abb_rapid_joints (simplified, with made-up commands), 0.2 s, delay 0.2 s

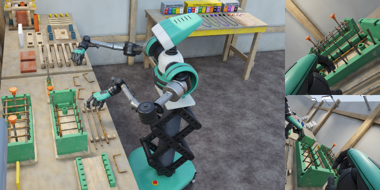R joints 49 54 -23 72 122 -72 -67, 577 -301 239, 25 51 -82, 37 73 57, 9, tips 18 30 106, 18 64 108, 6 43 74, -10 40 66, -21 39 60. L joints 78 38 -88 120 18 -86 88, 510 51 141, 30 2 -95, -95 -6 -30, 52, tips 15 -13 124, 24 -80 125, 7 -80 125, -10 -40 66, -21 -39 60. Torso joints 267. Base. Camera 696 1618 1284, -25 -80 -55, -97 25 7
T_ROB_R: MoveAbsJ [48.6,53.9,-22.6,72.4,121.7,-72.0,-67.3], v10, fine, tool0;
T_ROB_R: g_MoveTo 9.3;
T_ROB_R: Set_thumb [17.6,29.5,106.3];
T_ROB_R: Set_index [17.7,64.4,107.7];
T_ROB_R: Set_middle [6.4,43.3,74.1];
T_ROB_R: Set_ring [-9.7,40.2,66.3];
T_ROB_R: Set_little [-21.1,39.3,59.8];
T_ROB_L: MoveAbsJ [77.8,37.7,-88.3,119.6,18.5,-85.7,88.1], v10, fine, tool0;
T_ROB_L: g_MoveTo 51.8;
T_ROB_L: Set_thumb [14.9,-13.3,124.4];
T_ROB_L: Set_index [23.9,-79.8,125.0];
T_ROB_L: Set_middle [6.5,-80.4,125.1];
T_ROB_L: Set_ring [-9.5,-39.9,65.6];
T_ROB_L: Set_little [-21.2,-38.7,59.7];
Set_torso [266.9];
Set_base [0.0,0.0,0.0];

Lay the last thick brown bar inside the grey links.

T_ROB_R: MoveAbsJ [48.7,53.9,-22.6,72.4,121.7,-72.0,-67.3], v10, fine, tool0;
T_ROB_R: g_MoveTo 9.1;
T_ROB_R: Set_thumb [17.6,29.7,106.1];
T_ROB_R: Set_index [17.8,64.4,107.2];
T_ROB_R: Set_middle [6.3,43.2,74.1];
T_ROB_R: Set_ring [-9.7,40.2,66.4];
T_ROB_R: Set_little [-20.9,39.4,59.8];
T_ROB_L: MoveAbsJ [72.6,38.1,-93.6,126.6,10.2,-91.0,94.4], v150, fine, tool0;
T_ROB_L: g_MoveTo 51.7;
T_ROB_L: Set_thumb [14.9,-13.0,124.4];
T_ROB_L: Set_index [23.9,-79.9,125.0];
T_ROB_L: Set_middle [6.5,-80.8,125.0];
T_ROB_L: Set_little [-21.0,-38.8,59.8];
